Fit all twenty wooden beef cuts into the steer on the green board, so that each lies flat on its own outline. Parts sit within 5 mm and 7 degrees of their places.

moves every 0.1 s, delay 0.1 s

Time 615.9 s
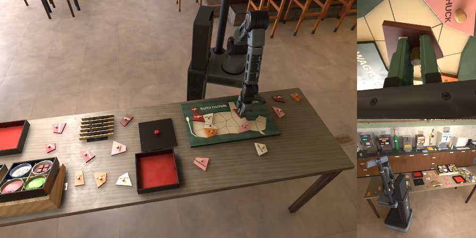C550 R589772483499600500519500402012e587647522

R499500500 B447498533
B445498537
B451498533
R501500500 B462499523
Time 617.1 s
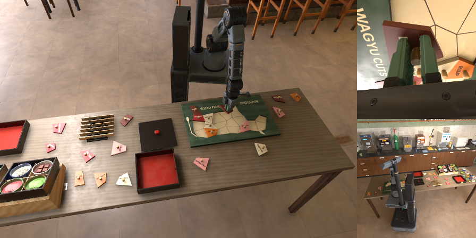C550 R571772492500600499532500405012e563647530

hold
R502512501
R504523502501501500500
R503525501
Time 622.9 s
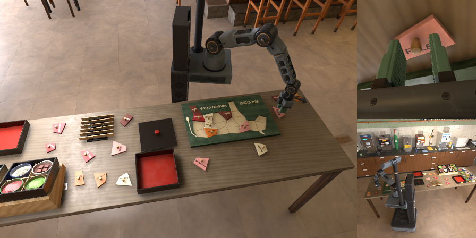C550 R659787502499600500498500400027e611675535

R500509500500500499477
hold
hold
hold
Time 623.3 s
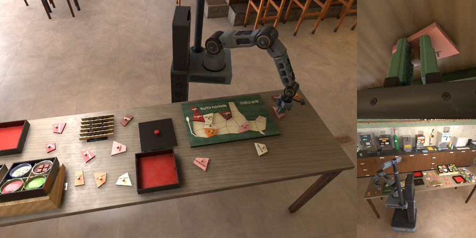C550 R659790502500600500498500400012e612678534

R499499500
R499490500
R498478499500502500500
R491470497500506500500
R480469494500510500500
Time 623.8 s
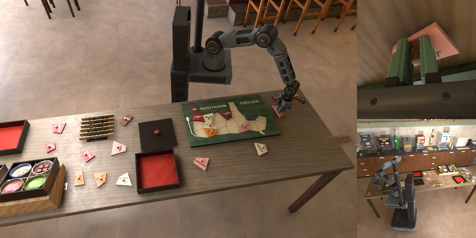C550 R658786501500600500497500400012e611674535

R466474490500515501500
R456482487501519501500
R450490485501522500500
R448495484500523500500
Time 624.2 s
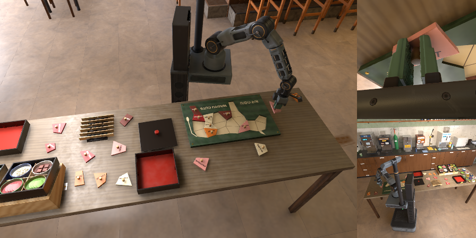C550 R645775498500600500476500403012e602663535

R448498485500523501500
R449500486500523501500
R449500485500523501500
R448500485500523501500
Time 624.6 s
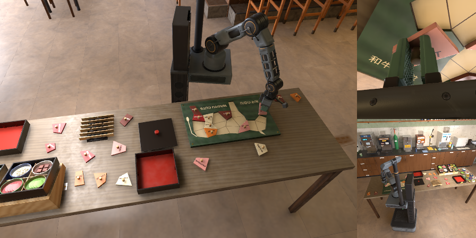C550 R623774491500600500445501416012e590657531

R448500485499523500500
R449500485499523500500
R449500485500523501500
R448500484500523501500
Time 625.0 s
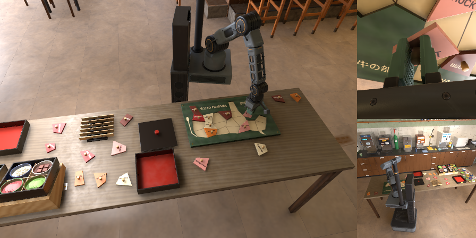C550 R601774485501600500420500440012e579654527

R448500484500523500500
R449500485500523500500
R449503485500522501500
R451507485500520501500
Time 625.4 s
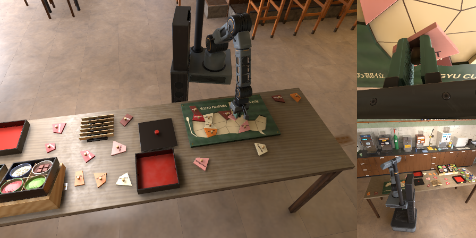C550 R579774479501600500405501470012e567653523

R458513487500516501500
R469518490500512501500
R483520495
R494517498500502500500
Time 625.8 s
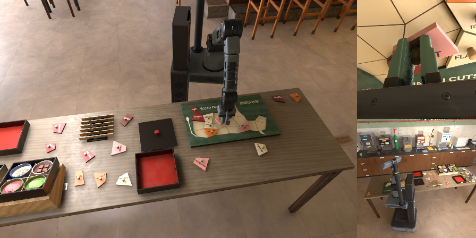C550 R561779473500600500400500495012e558657518

R499510500
hold
hold
hold
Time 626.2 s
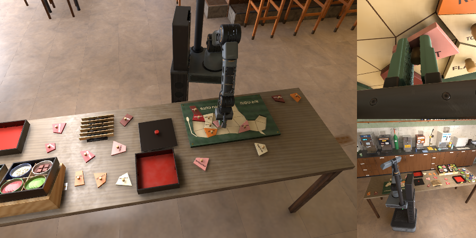C550 R559784473500600500400500497012e557661515

R501500499499500500500
R500502497498499500500
R500504497
R500505499
R500505500
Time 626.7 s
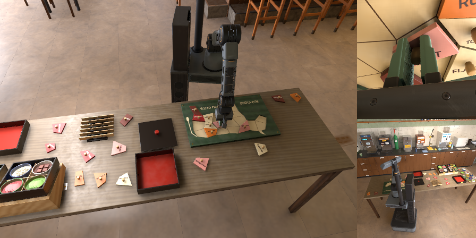C550 R559785472500600499400500496012e557661514

R500505500
R499505500
R498505500
R498503501
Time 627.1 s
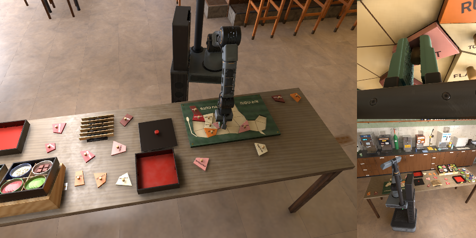C550 R559787472500600499400500496012e557663513

hold
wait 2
R500500500500500500510
R500500500500500500508
hold
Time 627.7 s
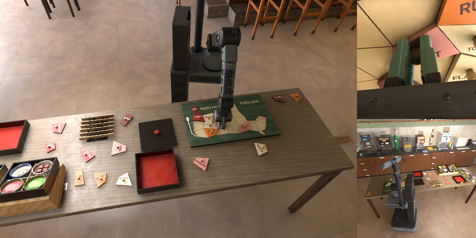C550 R559788472500600499400500496012e557663513

hold
hold
hold
R500498500500500500511
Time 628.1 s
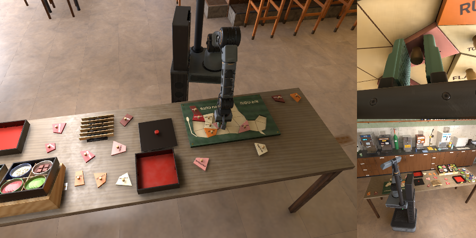C550 R559788472500600499400500496020e557663513

R501489500
R503480502
R514478507
R528481513
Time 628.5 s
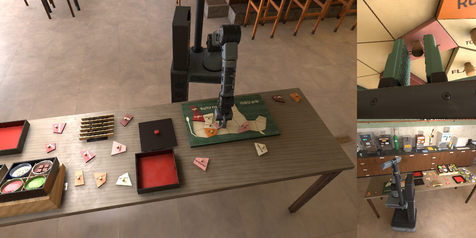C550 R559784472500600499400500496024e557660515

R544487520500501500500
R556492526
R561497530500501500500
R563499530
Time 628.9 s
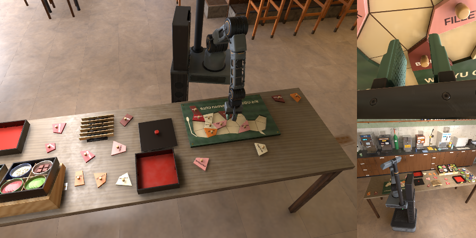C550 R576778480500600498400500497031e567654522

R563500530500501500500
R563500530501502500500
R563501529
R563501529501502499500
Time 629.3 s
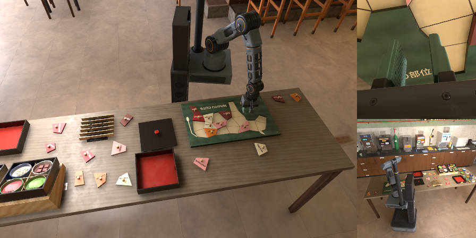C550 R603777493499600498400499498031e582653529

R564501530500503499500
R564500530
R564500529501502500500
R564501530501503500500
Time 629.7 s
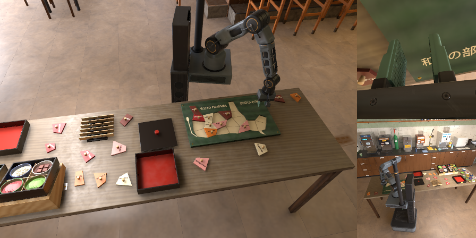C550 R630777505499600499400499501031e596656537

R564501530
R564500530500502499500
R564500529
R564501529501502499500
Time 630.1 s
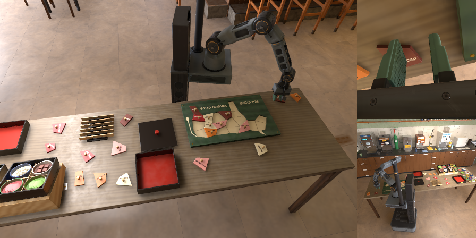C550 R657777518499600499400499505031e609663545

R564502529
R560503527
R552506524500501499500
R542510519
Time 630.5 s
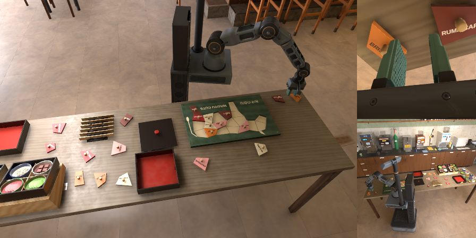C550 R683778530499600500400499507031e620675552

R527513511
R514514504
R505510501
hold
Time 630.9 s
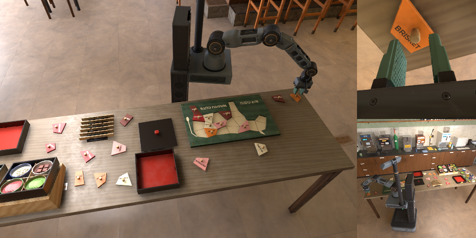C550 R695782536500600500400500507031e626687555

hold
hold
R500506498
R499512497500500500490
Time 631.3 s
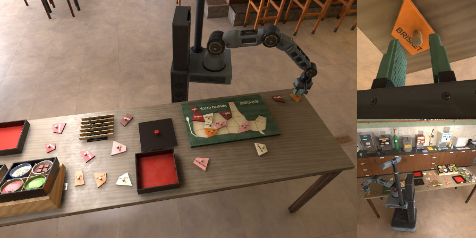C550 R696783536500600500400500507031e627688555

R499515497
R499513498
R500509499
R500507500500500500476
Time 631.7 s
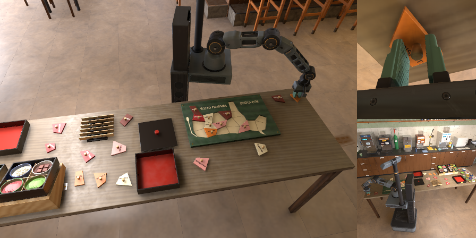C550 R695789535500600500400500507021e627692554

hold
hold
hold
R500499500
R499489500
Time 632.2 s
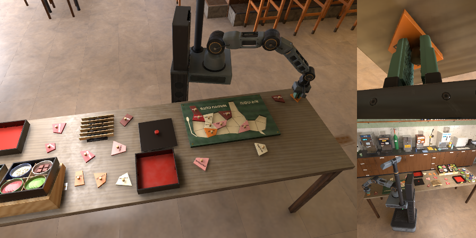C550 R695790535500600500400500507012e628693554

R498476499500497500500
R489468496500491500500
R476468491500485500500
R459474484500482500500
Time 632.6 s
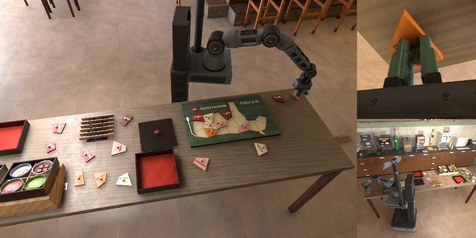C550 R693782534500600500400500502012e625686554

R445483479500481501500
R437492476500481501500
R436497476500481501500
R436499476500480500500
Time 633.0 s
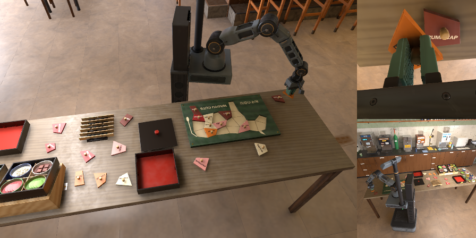C550 R672774526500600500403500474012e614667550

R436500476500480500500
R435500476500480501500
R436500476500480501500
R436500476500480501500
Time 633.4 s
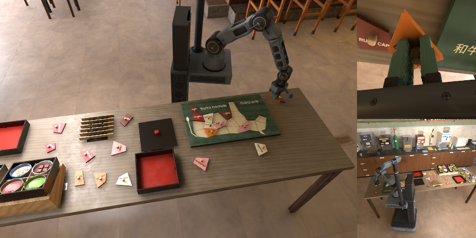C550 R645774516501600500415500448012e602657544

R435500476500481501500
R435500475500481500500
R436501475500480500500
R438503476500480501500
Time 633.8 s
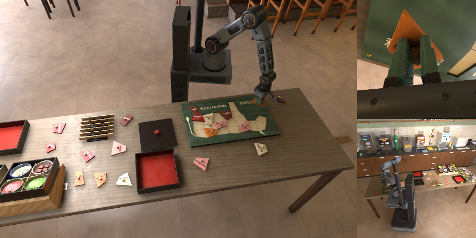C550 R618774506501600500433501426012e588651538

R441506477500480501500
R451512480500481500500
R463518485500483500500
R479521491499489501500
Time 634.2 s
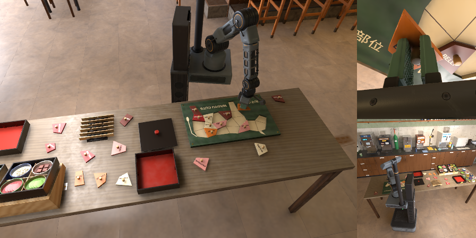C550 R593776497501600501457501410012e576650530

R491519496
R498511499
R500504500500500500500
hold
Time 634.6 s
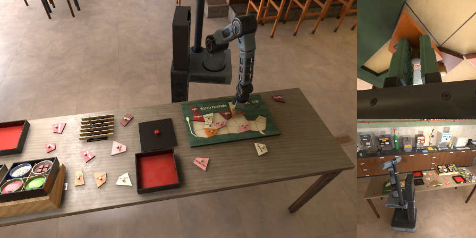C550 R587784495500600500466500406012e575655524

hold
hold
R500501500498500500500
R501502501496500499500
R501504501
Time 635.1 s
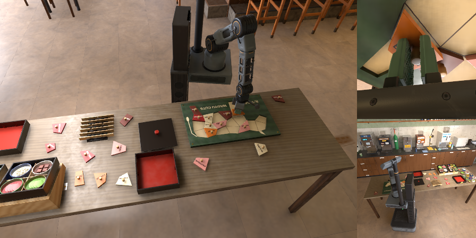C550 R587784495500600499466499406012e576655524

R500504500
R499503499499500500500
R498501498500500500500
R498502498502500501500
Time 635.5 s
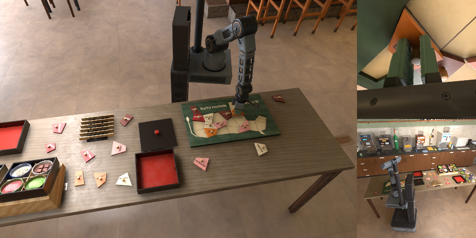C550 R588785495501600496466496406012e576656524

R499503499504500501500
R501503500
R501504500
R501504501
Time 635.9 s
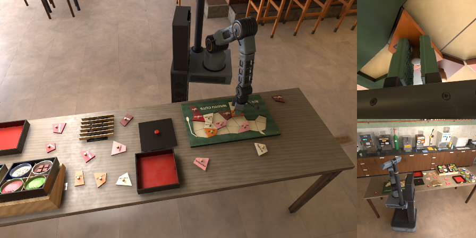C550 R587786495500600499466499406012e576657522

R501503502
hold
hold
R500500500
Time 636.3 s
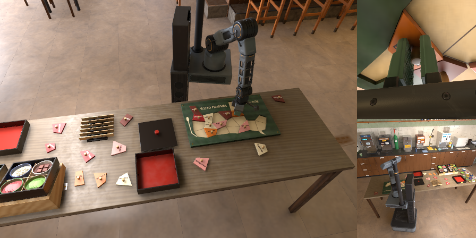C550 R587788495500600499466499406012e577658522

hold
R500500500500500500510
R500500500500500500508
hold
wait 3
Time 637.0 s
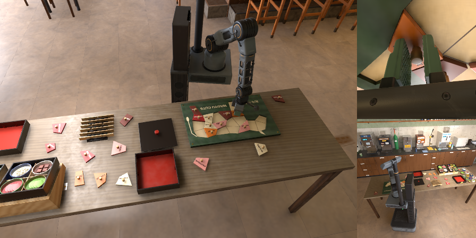C550 R587788495500600499466499406020e577658522

R499499500500500500511
R499490500
R502481501
R511479505
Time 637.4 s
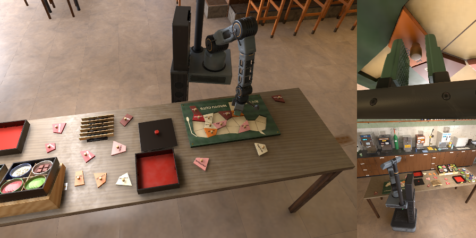C550 R587785495500600499466499406028e576657523

R522482511500501500500
R534487516
R542492520501502500500
R546496522501503500500
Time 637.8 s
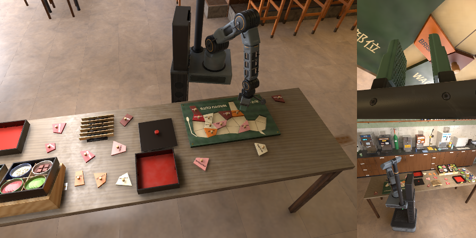C550 R598778500500600499465499406031e579652530

R547498523500504500500
R547499523500504500500
R547500523500504499500
R547501522500505499500
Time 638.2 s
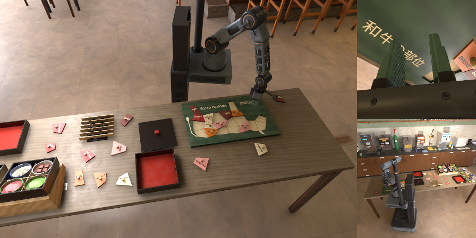C550 R618777510499600499460499408031e590652537

R547501522500506500500
R548500522501506500500
R548501523501505499500
R547502523500504499500
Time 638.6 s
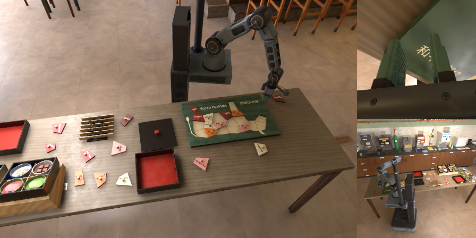C550 R638777520499600500453500412031e600655544

R546503523500503500500
R541506520500503500500
R533509516
R521512509500501499500
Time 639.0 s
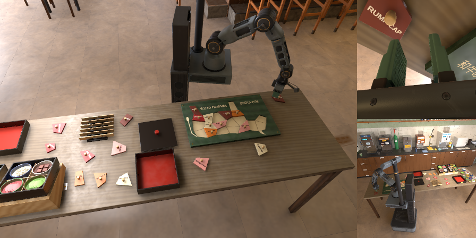C550 R657779529499600500449499414031e609661550

R510513504501501499500
R503508501
R501503500
hold
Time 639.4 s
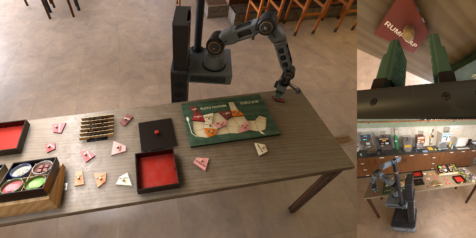C550 R661783531500600500448500415031e614666550

hold
R506502500
R512505500499500500490
R510512501
R504518501
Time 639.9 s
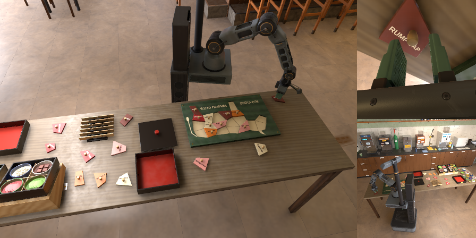C550 R663784530500600500448500415031e615668550

R500515500
R500509499
hold
hold
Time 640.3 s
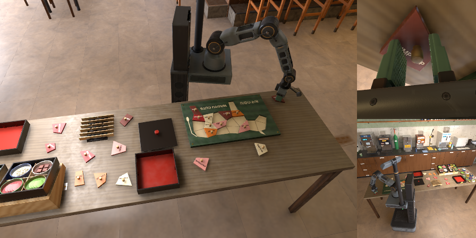C550 R665790531500600500448500415031e618672550

R500500500500500500474
R499500500
hold
R500498500
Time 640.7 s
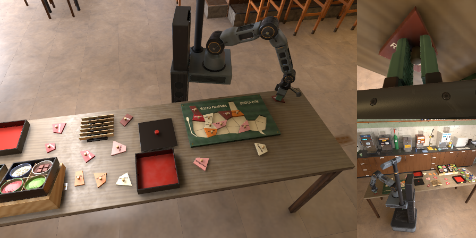C550 R664790531500600500448500415012e618672550

R500489500
R500479501500498500500
R498471509500492500500
R495469519500487500500
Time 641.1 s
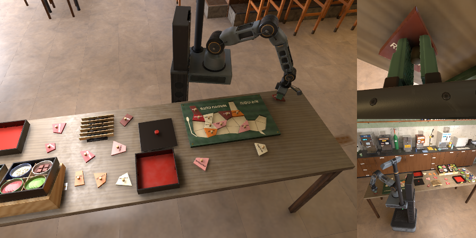C550 R664786531500600500449500414012e616669550

R490474536500484500500
R487481549501482501500
R485489556500482501500
R484495559500482500500
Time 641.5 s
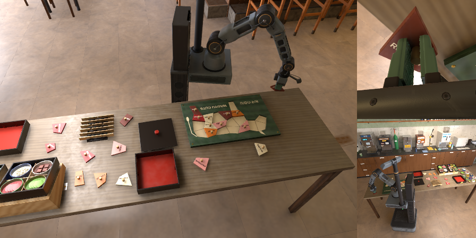C550 R661775545500600500469500405012e610659559

R483498560501482500500
R483499560501482500500
R484499559501482500500
R484499560500481500500
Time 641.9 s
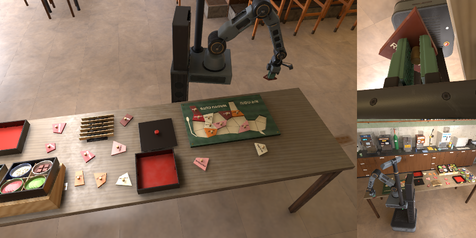C550 R654773570500600500495500400012e607653572

R484499560500481501500
R484500560501482501500
R484500560501482500500
R484499561501482500500
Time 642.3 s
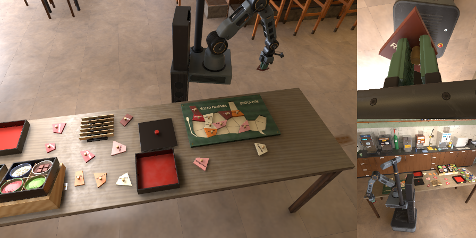C550 R647773595500600499522499402012e604651586

R484499561500482500500
R484500560500482500500
R485500559501482500500
R485499557501482501500
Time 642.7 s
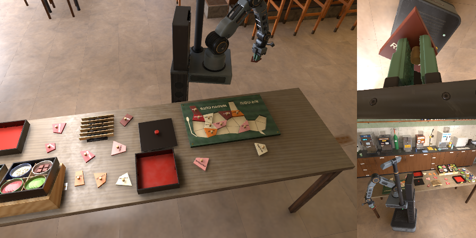C550 R640773621500600499547499412012e599652600

R487500549501481501500
R490500540501482500500
R493500529501485500500
R495500520500489500500
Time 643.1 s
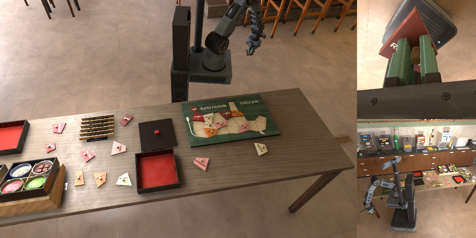C550 R635772642500600500569500427012e596654610

R498500510500494500500
hold
hold
hold
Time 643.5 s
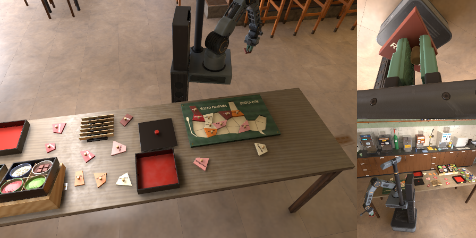C550 R633772647500600500576500435012e595655612

hold
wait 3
B498500500
B491500501
B481500502
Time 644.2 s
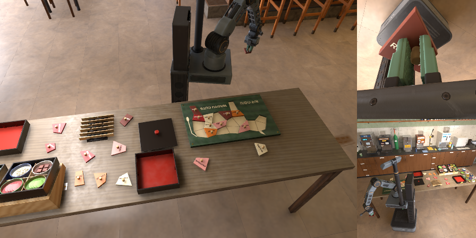C550 R633773647500600500576500435012e595655612

R499499500 B471500500
B461501497
B453501497
B446501500
